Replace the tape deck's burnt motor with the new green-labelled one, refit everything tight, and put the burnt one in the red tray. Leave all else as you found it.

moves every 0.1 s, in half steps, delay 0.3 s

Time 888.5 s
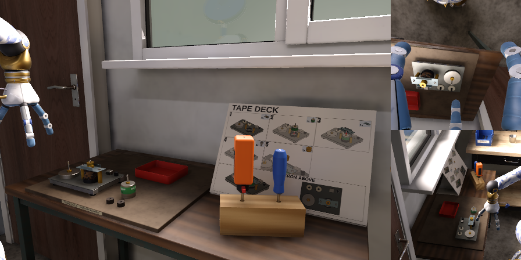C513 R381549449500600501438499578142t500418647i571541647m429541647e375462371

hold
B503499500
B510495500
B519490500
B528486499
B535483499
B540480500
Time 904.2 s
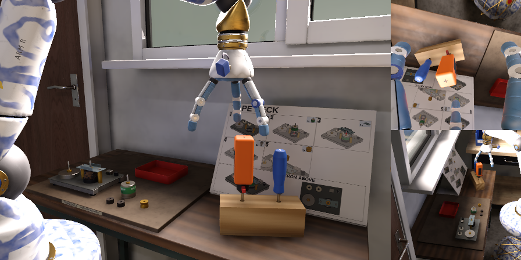C513 R521532396500600500428500569142t500418647i571541647m429541647e443465373

R509590476499492498500
R502604496
R500606500
R500596503
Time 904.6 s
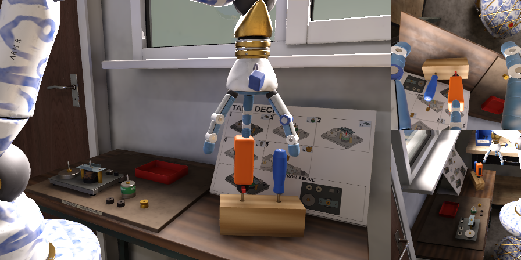C513 R526542380500600500417499557142t500418647i571541647m429541647e447466371

R499584506
R501554514
R502524523
R500508527
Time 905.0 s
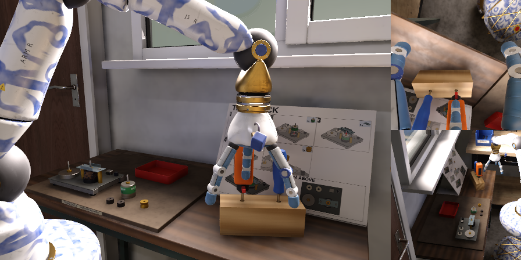C513 R526565379500600500417500556142t500418647i571541647m429541647e453469373

R501500524
R502498516m497502498
hold
Rm497502498
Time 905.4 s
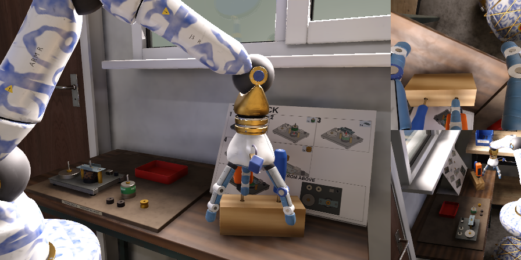C513 R527570384500600500417500557142t500418647i571541647m432539648e454470375

Rm496503498
R499498498t500503500i497499500m500500499
R498492487t500508500i493496500m505497499
R498482477t500512500i490494500m509495500
R499458481500504500500t500511500i491495500m509495500
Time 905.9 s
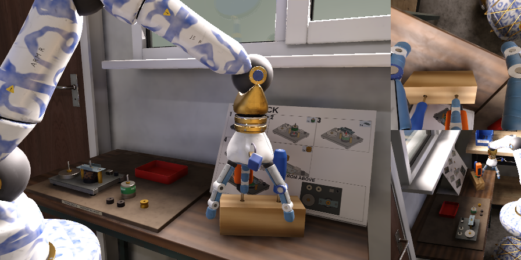C513 R527570385500600500417500556142t500418647i571541647m432539647e454470376

R498432491498512501500t500508499i491495499m509495499
R499420498498522501500t500506499i491495499m509495499
R500420500500532500500t500505500i491495500m509495500
R500420500501536502500t500506500i490494500m510494500
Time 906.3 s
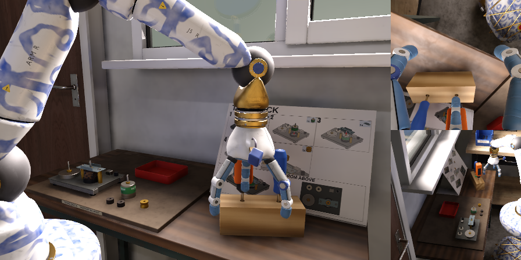C513 R526563382500600500419500558122t500431647i560535647m440535647e451468373

R500422500501536502500t500507500i490494500m511494500
R502432506500536500500t500508500i490494500m510494500
R501440514498536501500t500508500i490494500m510494500
R501458529500534503500t500508500i491495500m504497500
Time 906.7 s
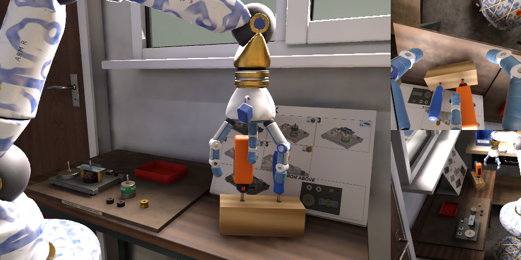C513 R526545382500600500435500576100t500438647i549529647m452528647e446466372

R504474542500534500500t500508500i496497500m504497500
R506488555500536500500t500508500i497498500m503498500e509508528
R505496561500536500500t500506500i499500500m501500500
R506500565500534500500t500503500i493496499m506497499
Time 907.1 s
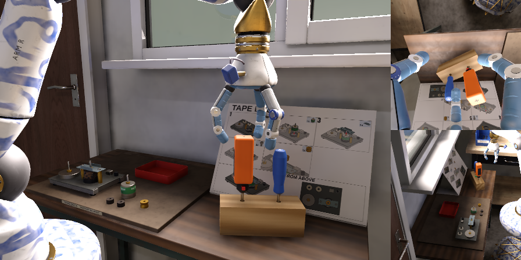C513 R527534386500600500458500591078t500448646i538522647m461522647e446466374

R505502564500534500500t500502500i499499500m502499500
R504502562500534500500t500501500i499499500
R504500556503530500500t500506499i495497499m505497499
R504500542503524500500t500502500i501501500m499500500
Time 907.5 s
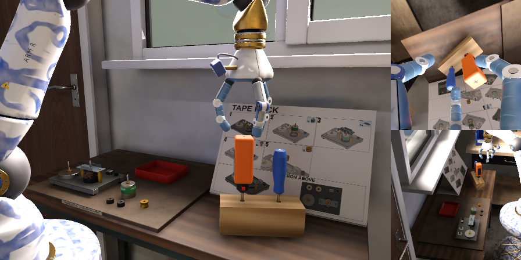C513 R528533400500600499484501599068t500455646i534520646m465520646e449468381

R503500528500516500500t500502500i498499500m502499500
R500500513t500500501i504502501m497502501
R500500503
Rt500501500
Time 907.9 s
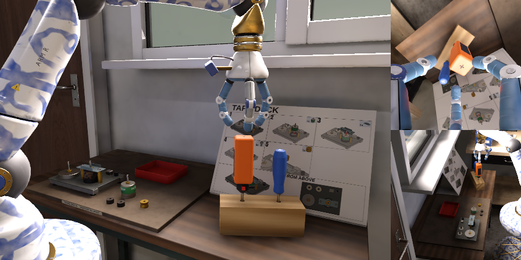C513 R528533411500600500505500600062t500458646i533519646m467519646e451471385

Ri501501500
R500502500
R501516504
R502534506
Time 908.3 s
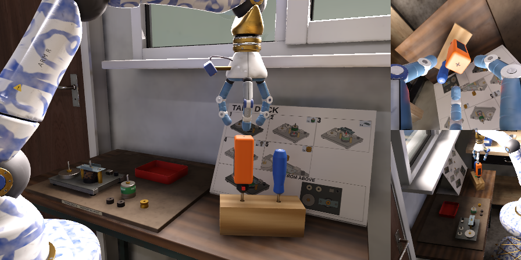C513 R528533412500600500507500600066t500459647i535520647m465520647e451471385

R502550506
R500562503499500498500
R500570503
R500572500
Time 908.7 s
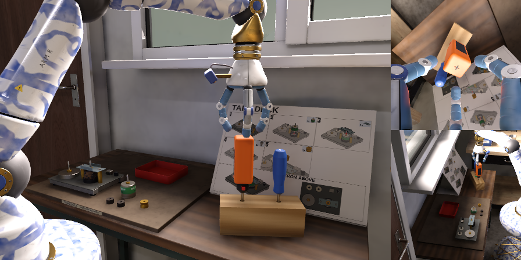C513 R529540413500600500506500600066t500459646i535521647m465520647e452471386

R502570499
R502560499
R500544500
R499528498
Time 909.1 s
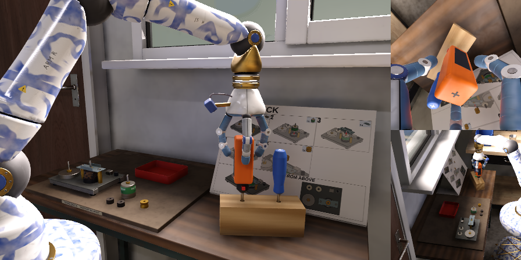C513 R529556413500600499507501600066t500459646i535521647m465520647e454473388

R499512498
hold
hold
Rt500503500i497498500m503498500
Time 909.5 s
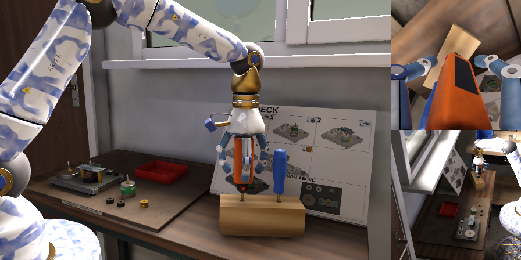C513 R529563413500600499507501600066t500459646i535521647m465520647e455474389

Rt500505500i495497500m505497500
hold
Rt500505500i495497500m505497500
Rt500505500i495497500m505497500
Rt500505500i495497500m505497500
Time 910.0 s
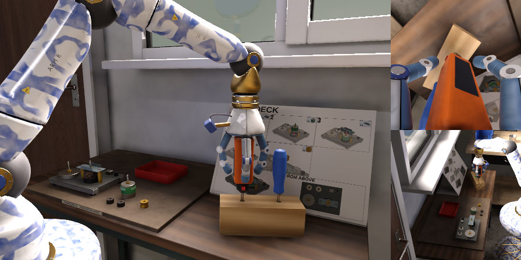C513 R529563413501600499507501600058t500463646i532518647m468518647e455474389

Rt500505500i495497500m505497500
Rt500505500i500500499m505497499
Rt500505500i500500499m501500499
Rt500504499i492496498m507496498
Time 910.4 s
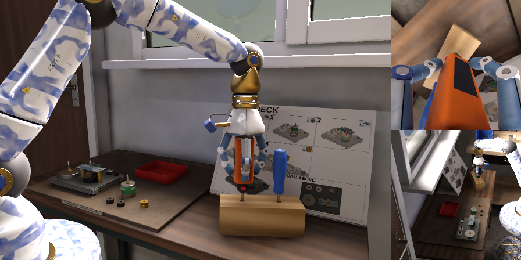C513 R529563413501600499507501600048t500469646i528516647m473515647e455474389

Rt500512495i479488492m518489492
Rt500521490i469482484m529483484
Rt500523489i467482482m532483482
hold
hold
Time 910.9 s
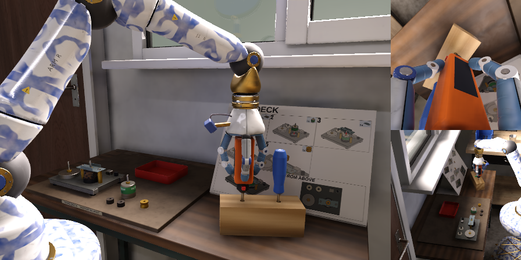C513 R529563413500600499507501600042t500473646i527514646m475513646e455474389

R500478500
R500456500
R500430500
R498410501
R486400505
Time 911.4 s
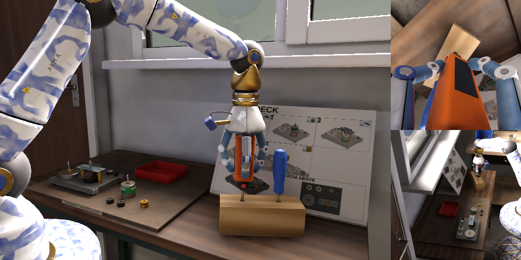C513 R529558413501600499507501600041t500473646i526514646m475513646e454473388

R472408513
R447436526
R423468537
R409486542i468484482m532485482
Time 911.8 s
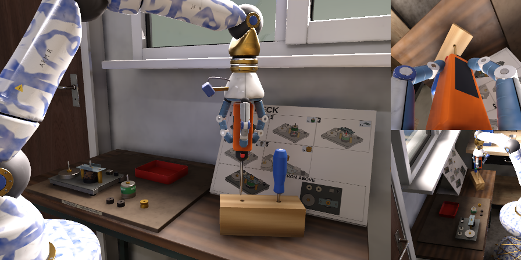C513 R526539414501600499507501600041t500473646i526514646m475513646e449470385

R409494545
R409498545
R407500546
R409498545
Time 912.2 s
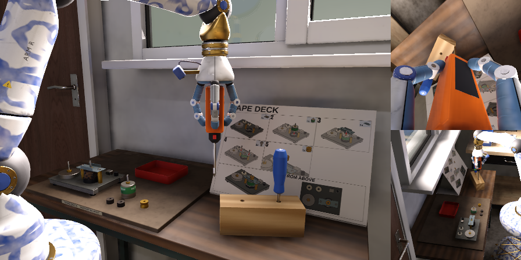C513 R507534423501600499507501600041t500473645i526514646m475513646e437465381

R409498545
R409498542
R409498545
R409498545
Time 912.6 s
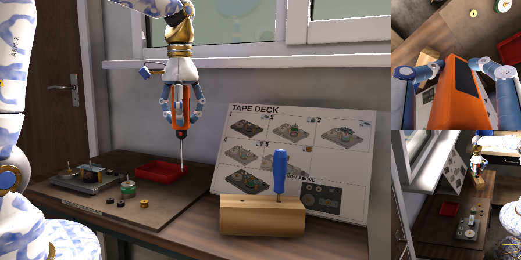C513 R487535433501600499507501600041t500473645i526515646m475513646e429462376

R409498545i467484482m532486482
R409496545
R409498545
R410498544
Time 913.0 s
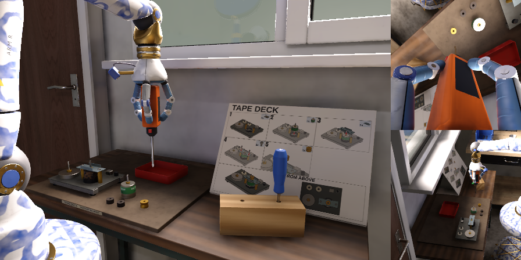C513 R466535443501600499507501600041t500473645i526515646m475514646e424461374

R409498545501500502500
R410498544
R412498545
R420506539501500502500
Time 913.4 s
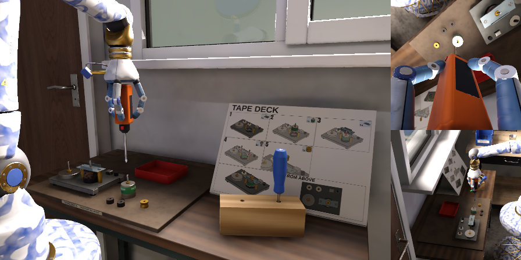C513 R446535453501600499507501600041t500474645i527515646m475514646e422461375

R432514533
R460522520
R488528507
R500518500
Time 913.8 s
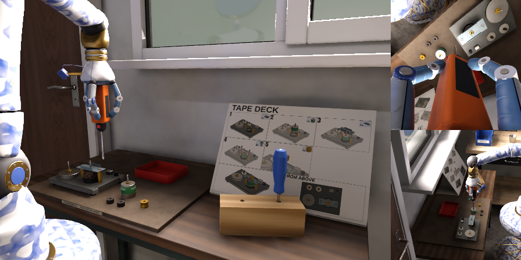C513 R428536461500600500507500600041t500474645i527515646m475514646e420462381

Ri467485482m533487482
hold
hold
R502506499504500499500
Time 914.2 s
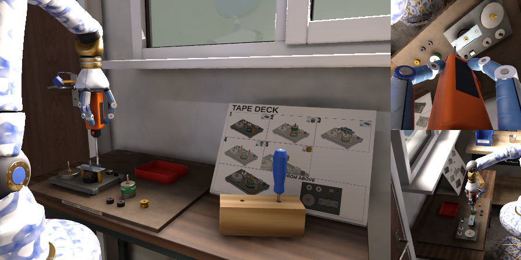C513 R426541462500600500507500600041t500474645i527515646m475514646e420463382

R502514499507500500500
R502516499506500498500
R500516500
R500514500
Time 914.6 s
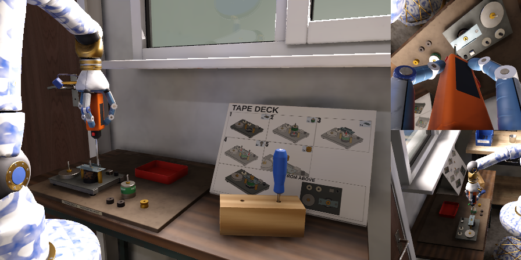C513 R426542462500600503507497600041t500474645i527515646m475514646e420462381

R500514500
R500518500t500520491i466486482
R500522500
R502522499498500501500i468481482m530482482
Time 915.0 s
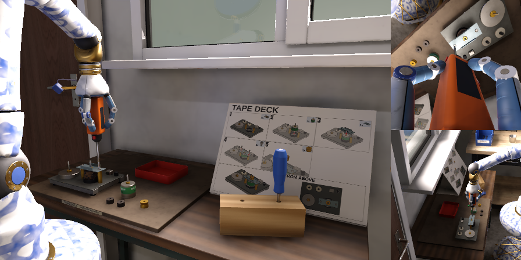C513 R426545462501600504507496600041t500475645i527516646m475515646e420462381

R502520499
hold
hold
hold
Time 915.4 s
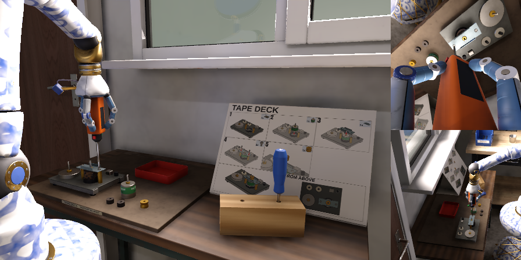C513 R426545462500600505507495600041t500476644i526516646m475515645e420462380

hold
hold
hold
R500520500
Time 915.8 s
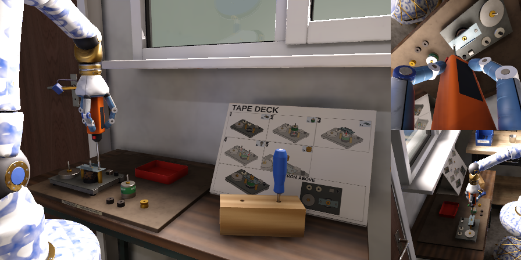C513 R426545462500600505507495600040t500475644i526516646m475514645e420462380

hold
hold
hold
hold
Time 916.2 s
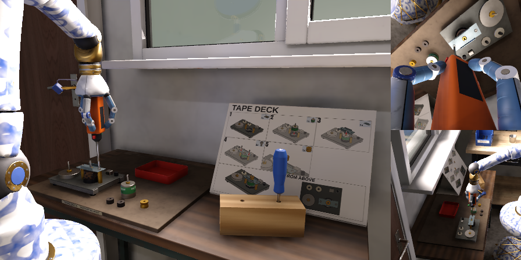C513 R426544462500600505507495600040t500475644i526516646m475514645e420462380

hold
hold
R503522500
hold
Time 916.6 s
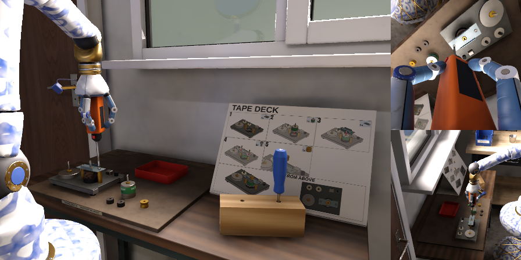C513 R426544462500600505507495600040t500475644i526516646m475514645e420462380

hold
R500522500
hold
hold
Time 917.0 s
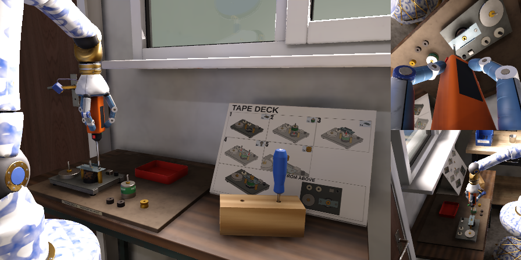C513 R426544462500600505507495600040t500475644i526516646m475514645e420462380

hold
hold
hold
hold
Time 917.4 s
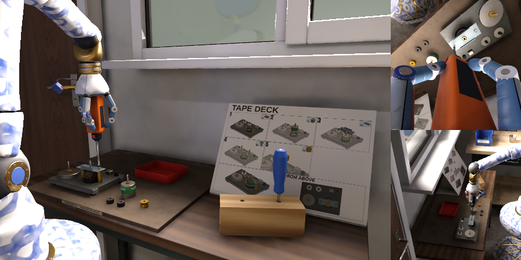C513 R426544462501600505507495600040t500475644i526515646m475514645e420462380

R502520499
hold
hold
hold
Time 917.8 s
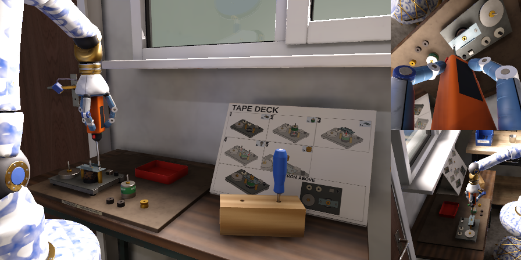C513 R426544462501600505507495600040t500475644i526515646m475514645e420462380

hold
hold
hold
hold
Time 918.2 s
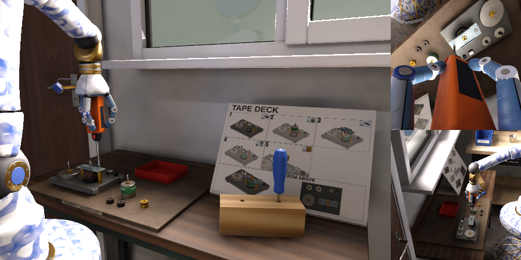C513 R426544462500600505507495600040t500475644i526515646m475514645e420462380

R500510500
R500502500
R500494500
R502484499
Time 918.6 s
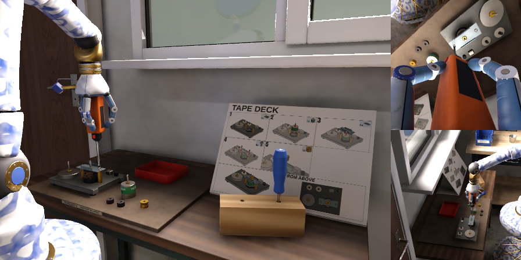C513 R426544462500600505507495600041t500475644i526515646m475514645e420462380

R500470500
R495462504
R470466517t500522490i469484483m530484484
R444474532
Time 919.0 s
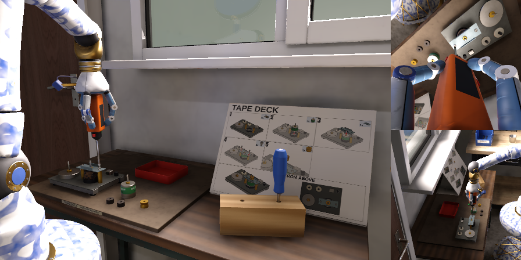C513 R426541462500600504507496600041t500474645i527514646m475513645e420462380

R431490538e485508536
R435504536
R455518523
R484526509
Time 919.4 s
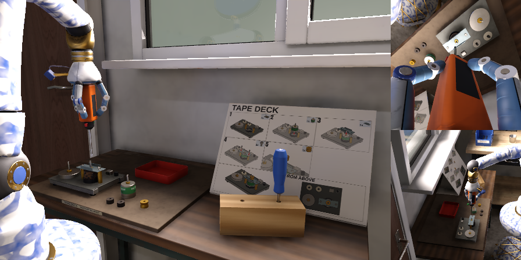C513 R416535468501600504507496600041t500474645i526515646m475514646e418463385

R500518500
hold
hold
R500498500
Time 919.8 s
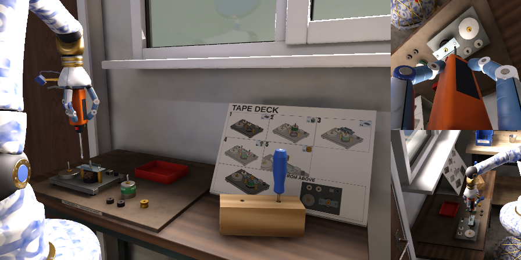C513 R410540471501600503507496600041t500474645i526515646m475514646e417464388

R500500500
R497508500
R497518500498500501500
R497520500
R500516500
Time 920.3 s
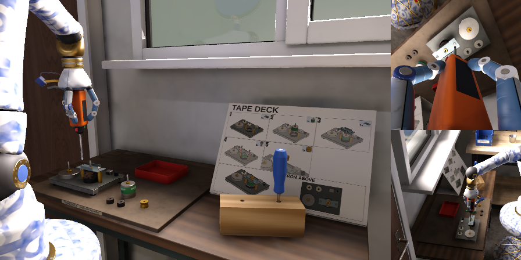C513 R410540471500600504507496600041t500474645i526515646m475514646e417464388

R500512500
R500516500
R500518500
R500520500
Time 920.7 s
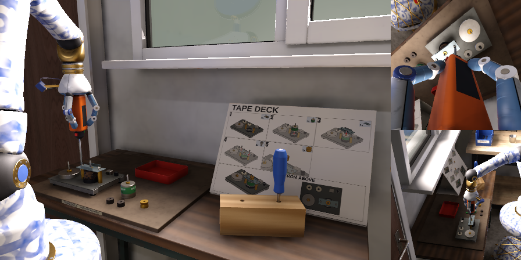C513 R409544471500600503507497600041t500474645i526515646m475514646e417465390

R500522500
R499520498497500500500
hold
hold
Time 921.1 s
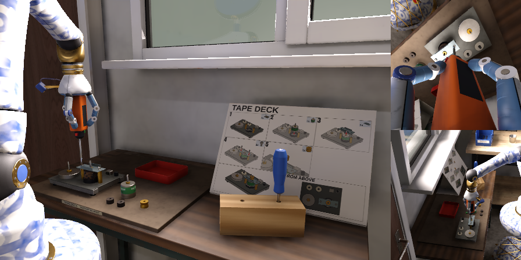C513 R409544471500600504507496600040t500475644i526516646m475514645e417465390

hold
hold
hold
hold
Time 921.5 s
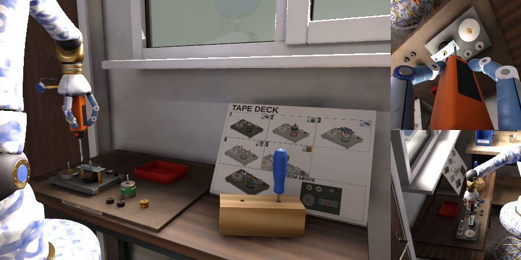C513 R409544471500600504507496600040t500475644i526516645m474514645e417465389

hold
hold
hold
R500522500
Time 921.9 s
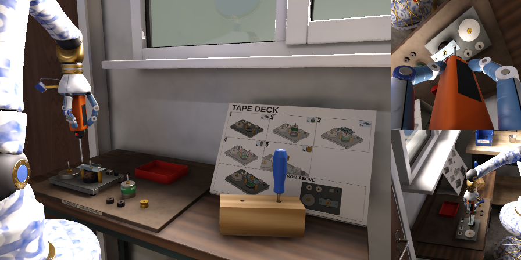C513 R409544471500600504507496600040t500475644i526516645m474514645e417465389

hold
hold
R500522500
R500522500
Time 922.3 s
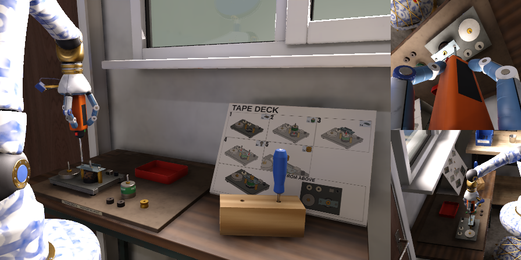C513 R409544471500600504507496600040t500475644i526516645m474514645e417465389

hold
hold
R500522500
Rt500519492i470481484
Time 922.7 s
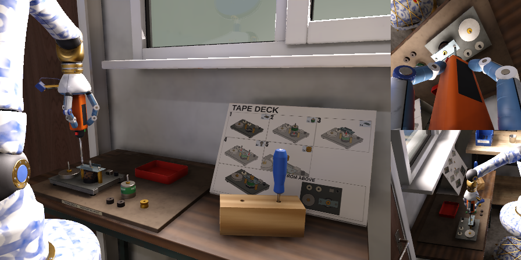C513 R409544471500600504507496600040t500475644i526516645m474514645e417465389

hold
hold
hold
hold
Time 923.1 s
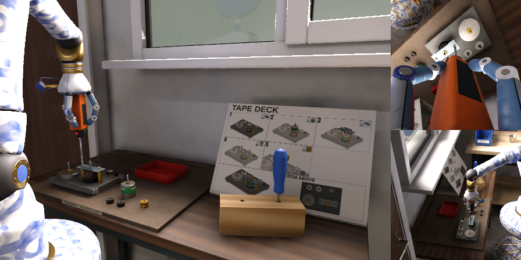C513 R409544471500600504507496600040t500475644i526516645m474514645e417465389

R500522500
hold
hold
hold
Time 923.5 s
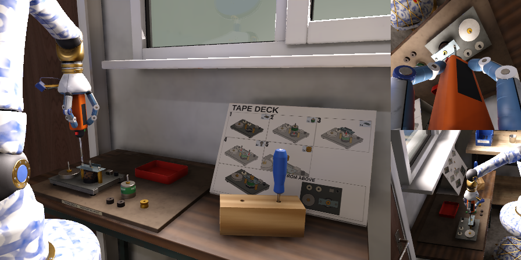C513 R409544471500600504507496600040t500475644i526515645m475514645e417465389

hold
hold
hold
hold
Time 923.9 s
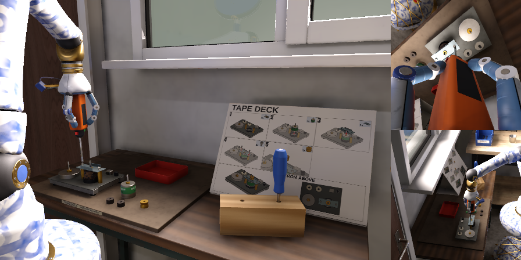C513 R409544471500600504507496600040t500475644i526515645m475514645e417465389

hold
R500512500
R500502500
R500494500
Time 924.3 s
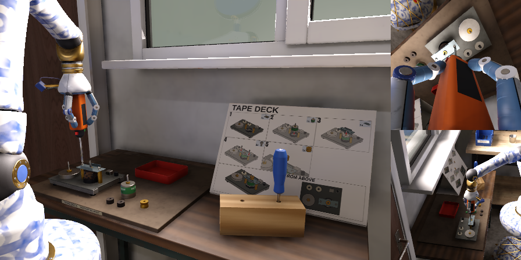C513 R409544471500600504507496600040t500475644i526515645m475514645e417465389

R500484497
R502466499
R508456497
R534462482
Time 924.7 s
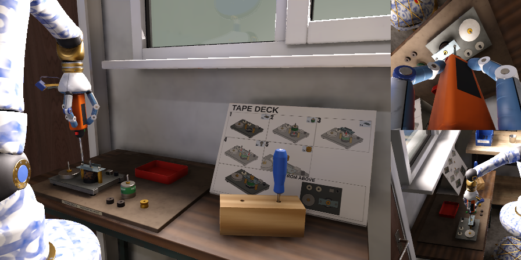C513 R409543471500600503507497600041t500474645i527514646m475513645e417465389

R567474466
R585486457
R590494453
R592498452t500522490i468484483
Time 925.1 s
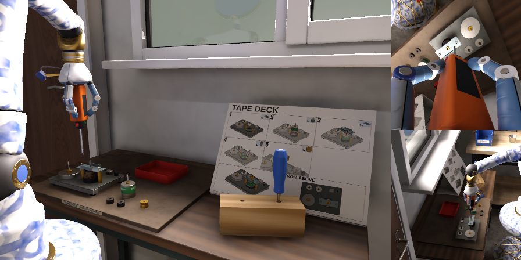C513 R415535469500600503507497600041t500474645i527514646m475513646e418463384

R592500452
R593500451
R592498452
R593498454
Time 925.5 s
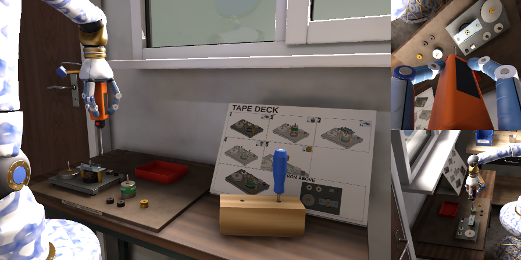C513 R435534458500600503507497600041t500474645i527514646m475513646e421461376

R593498454
R593498454
R592498452
R593498454
